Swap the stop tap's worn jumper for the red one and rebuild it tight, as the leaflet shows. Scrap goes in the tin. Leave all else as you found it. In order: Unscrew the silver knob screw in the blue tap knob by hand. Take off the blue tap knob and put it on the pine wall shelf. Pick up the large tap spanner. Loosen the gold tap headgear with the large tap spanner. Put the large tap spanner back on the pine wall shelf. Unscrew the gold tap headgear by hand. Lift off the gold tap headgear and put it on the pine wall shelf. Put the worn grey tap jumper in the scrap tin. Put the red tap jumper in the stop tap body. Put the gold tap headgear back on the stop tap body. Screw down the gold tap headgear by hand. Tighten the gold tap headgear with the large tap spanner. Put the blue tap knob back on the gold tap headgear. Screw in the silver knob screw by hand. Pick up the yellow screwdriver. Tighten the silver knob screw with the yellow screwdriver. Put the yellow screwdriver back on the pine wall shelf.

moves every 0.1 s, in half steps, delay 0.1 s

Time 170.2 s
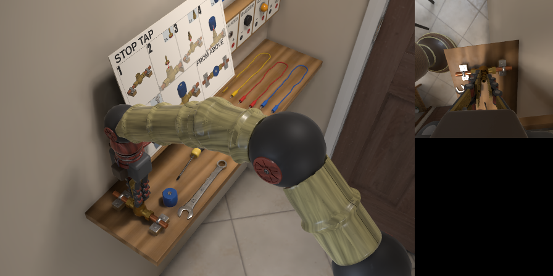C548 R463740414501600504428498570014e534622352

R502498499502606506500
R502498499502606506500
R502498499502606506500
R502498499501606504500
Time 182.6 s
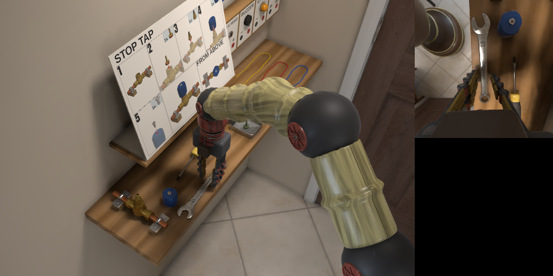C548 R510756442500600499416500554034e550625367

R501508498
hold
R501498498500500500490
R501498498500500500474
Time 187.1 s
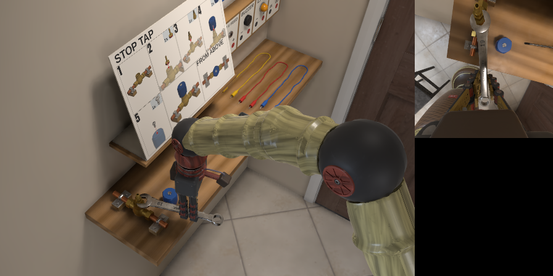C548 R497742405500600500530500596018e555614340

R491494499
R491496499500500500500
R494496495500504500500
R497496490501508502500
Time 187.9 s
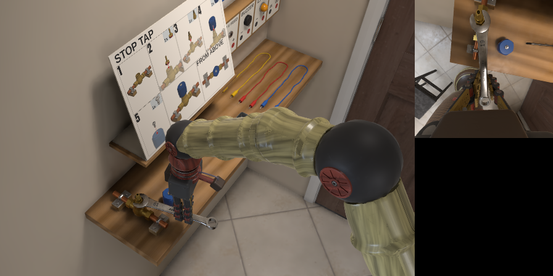C548 R494742403500600500537500593018e554614340

R498496486501510502500
R498496486501510502500
R498496486501510502500
R498496486501510502500
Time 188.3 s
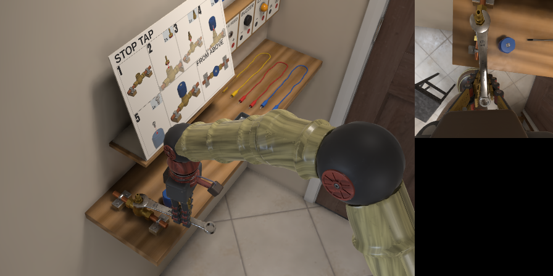C548 R493742401500600501543500590018e555613339

R498496486499510502500
R496496487499510502500
R496494487500512500500
R496494487500512500500
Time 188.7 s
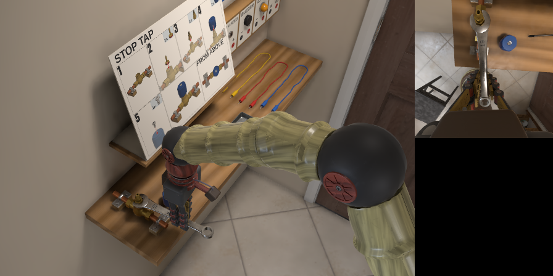C548 R492742398500600501549500587018e555613338

R496496487501510502500
R496496487501510502500
R495496485499512502500
R495496485499512502500
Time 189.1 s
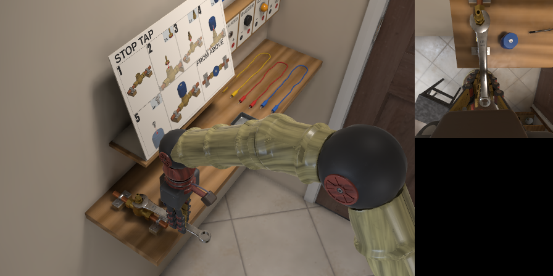C548 R491742396500600501556500583018e555613337

R495496485501512502500
R493496485499512502500
R493494485498512501500
R493496485498512501500
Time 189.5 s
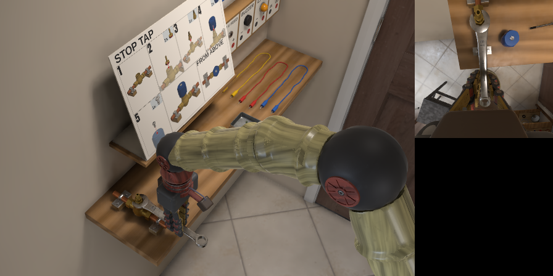C548 R490742394500600501561499579018e554613336

R494496487499512502500
R493496485499512502500
R493496485499512502500
R495496489499510502500
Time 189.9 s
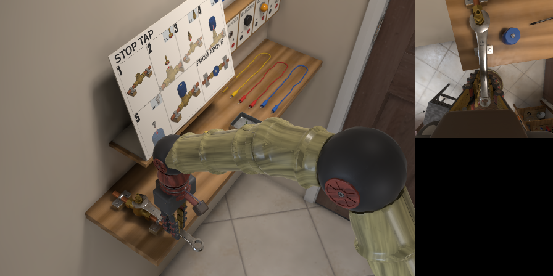C548 R488742392500600501567499574018e554613336

R497496490
R497496490499506502500
R497496490499506502500
R497496490498506501500
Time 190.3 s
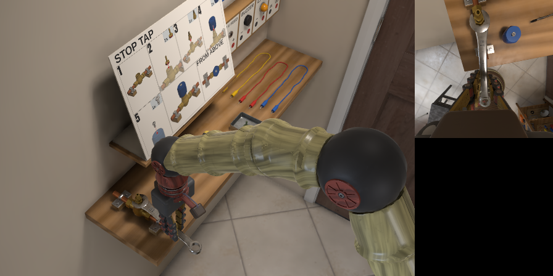C548 R488742392500600501570499572018e554613336

R497494490498506501500
R497496490499506502500
R495496491499508502500
R495496489
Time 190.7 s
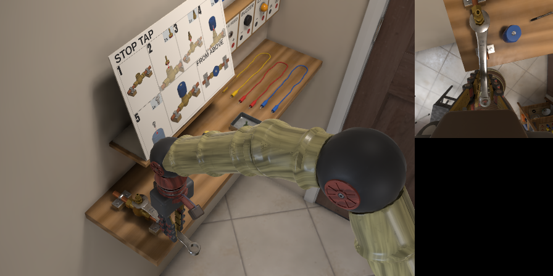C548 R487742391500600501571499570018e554613336

R501496498500500500500
R501496498
hold
hold
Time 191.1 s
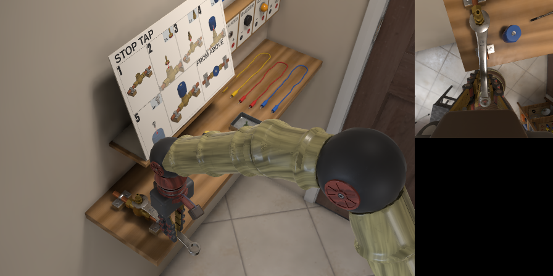C548 R487742391500600501571499571018e554613336

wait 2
R508496493501500502500
R519496488501498502500
R538496480500498500500
R551496474499496498500
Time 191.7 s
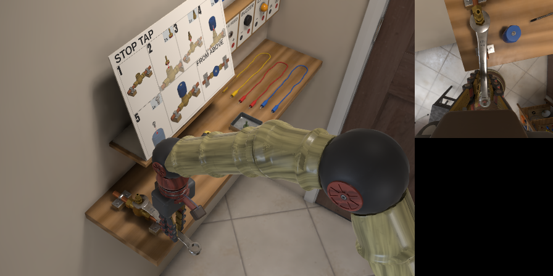C548 R488742391499600501570500571018e555613335

R540490488499484498500
R522488510500468500500
R509484535500446500500
R506480555500428500500
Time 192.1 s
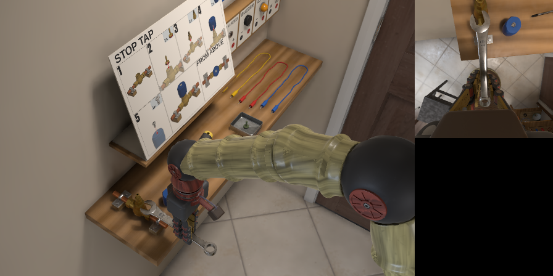C548 R496740391499600501552500585018e560611332

R510482572500416500500
R517490583502410499500
R524500593502408499500
R528506598502410501500
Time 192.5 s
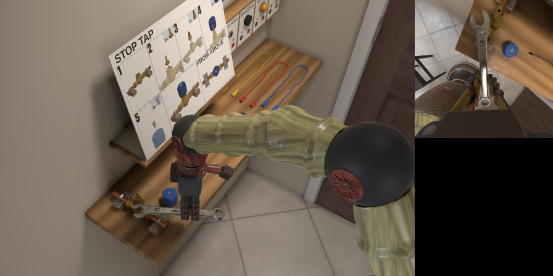C548 R498739408499600499491501600018e556613341

R531514601502414501500
R532520599504420501500
R533522593504430501500
R532522584504440501500
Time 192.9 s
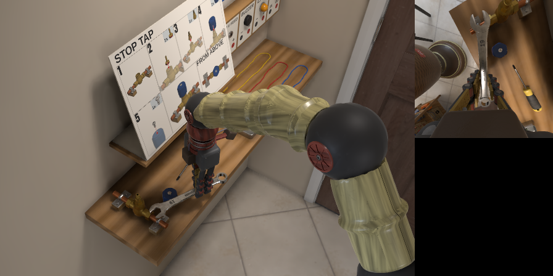C548 R505743428499600499438500579018e553617354

R529520568502450501500
R523520554502460501500
R515520535502474499500
R508522519502486499500
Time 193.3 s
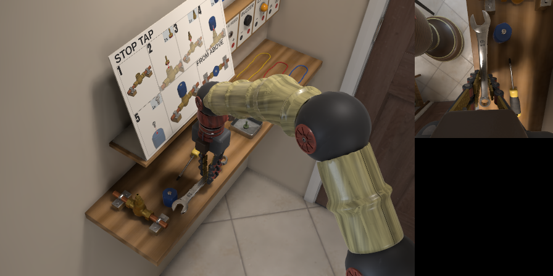C548 R510748440499600499419499558018e552621362

R504526507502494499500
R502530501
R502530499501498502500
R501526498
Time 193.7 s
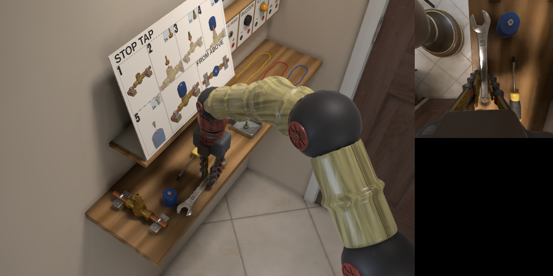C548 R510755442499600500416500555018e550624366

R501514498
hold
hold
hold
R501498496501502498515
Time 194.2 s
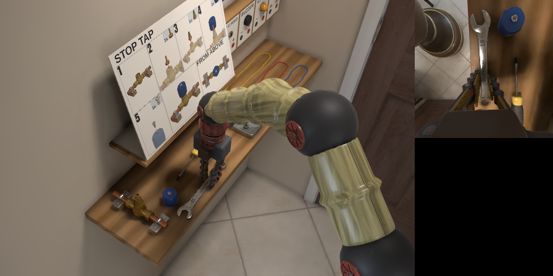C548 R510758442498600499416499554018e550625368

R501498498501500498509
hold
R501498498
hold
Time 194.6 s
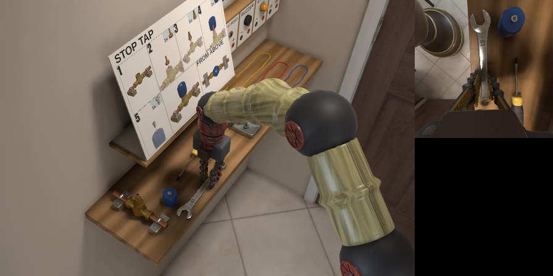C548 R510758442499600499416500554019e549626368

hold
hold
hold
R501484498
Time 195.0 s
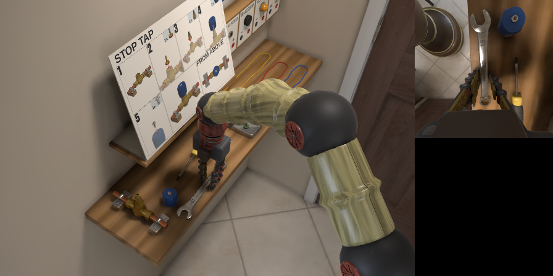C548 R510758442500600500416500554027e549625368

R501462498
R494442495503514503530
R486436488506536506500
R475440479509560510500
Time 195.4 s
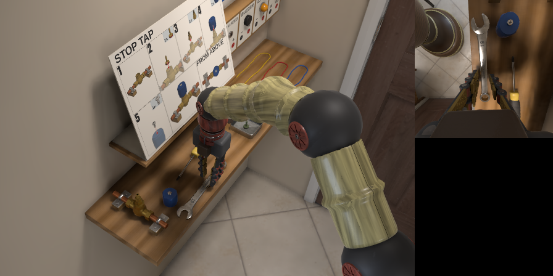C548 R510752442499600501418499557027e551623365

R465450473512580513500
R460462472514590517500
R460472471512594519500
R461480470511594522500
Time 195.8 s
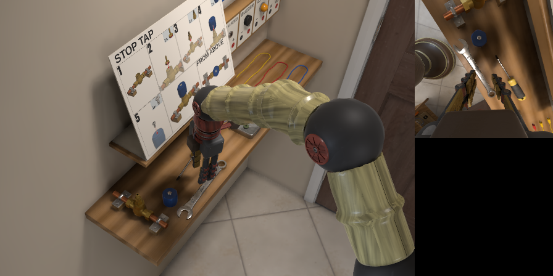C548 R502741437492599513466485593050e554616351

R462486472510590526500
R462490472509586529500
R465494473507582529500
R467498475504578528500
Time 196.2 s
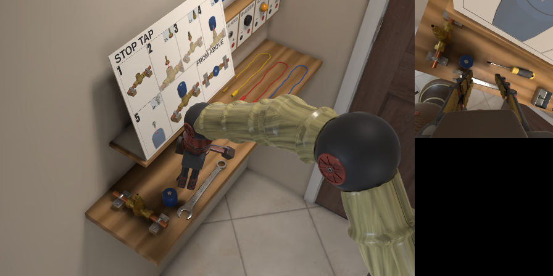C548 R495739432488596526524478594057e556615344

R468504476505574530500
R470508476506570532500
R472512477504564532500
R475510480503558530500
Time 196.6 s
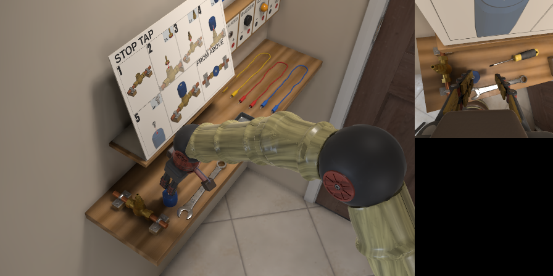C548 R487741427485591539577487562057e556616338

R481510485501546525500
R486506488501532516500
R494502494501518510500
R499498496
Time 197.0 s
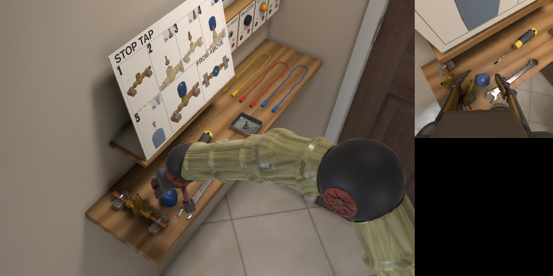C548 R482743424484588545593499536057e556619336

hold
R502496499500500500500
hold
hold
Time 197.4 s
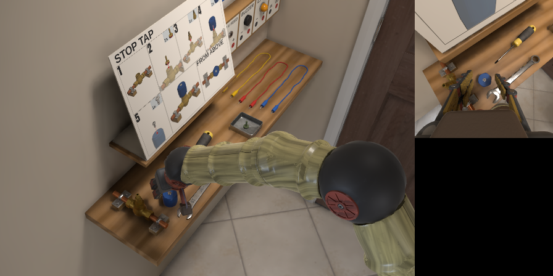C548 R482743424483588545594500535057e556619336

hold
hold
hold
R502496501
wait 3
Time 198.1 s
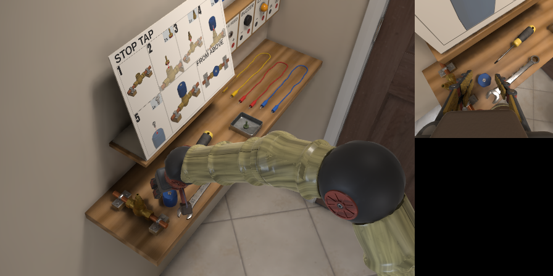C548 R483743424483588545594500535057e556619336

R502514499
R502530499
R504538499
R502534499
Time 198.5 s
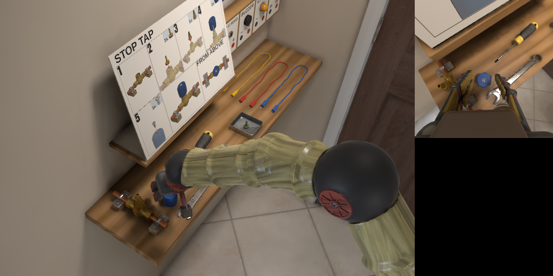C548 R483748424484588545594500535058e554621337

R503532497
R501526498
R501514498
R502502499
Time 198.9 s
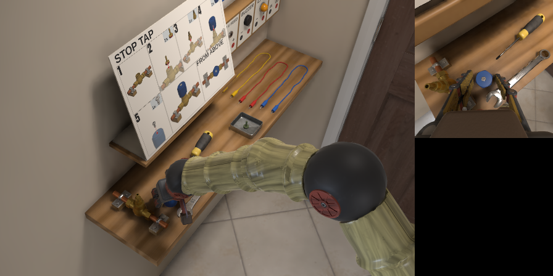C548 R483755424484588545594500535058e552624339

hold
R502496499500500500472
hold
hold
R502498499
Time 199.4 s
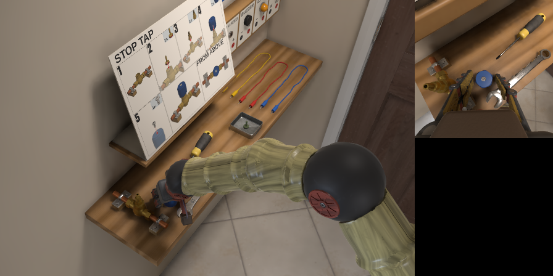C548 R483755424484588545594500535057e552624340

hold
hold
hold
hold
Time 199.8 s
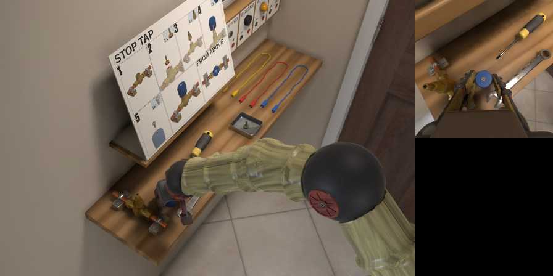C548 R483755424484588545594500535042e552624340

hold
hold
hold
hold
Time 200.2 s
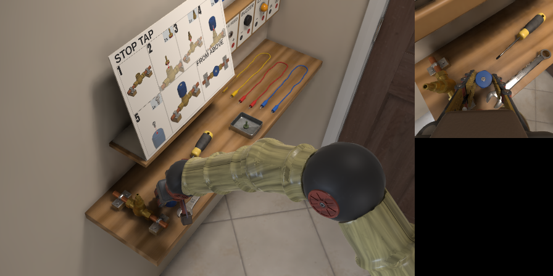C548 R483755424484588545594500535042e552624340

R502474499e508498491
R501446498e518488482
R496414495498496501500e524472476
R487400491498488501500
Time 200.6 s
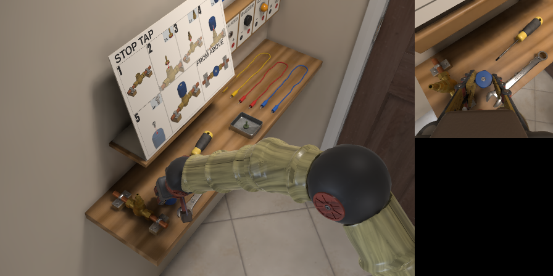C548 R483748424483588545594500535041e556621336

R465398481498474499500
R449412470498462499500
R437432465498454499500
R437458465500452500500
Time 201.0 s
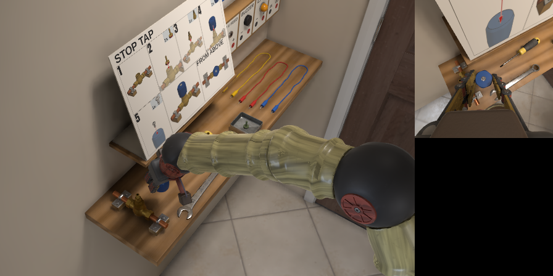C548 R476730420477588541587500550041e559615332

R447486470501458502500
R459506477501468504500
R477518486501480502500
R491520492
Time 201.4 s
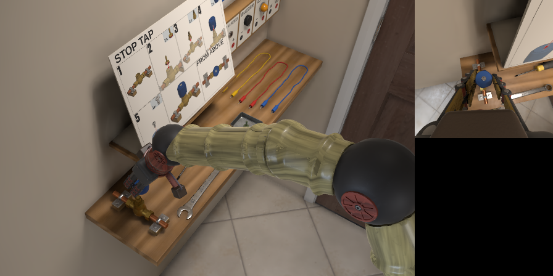C548 R465726414466588533569499573041e558614332

R499514498
hold
hold
hold
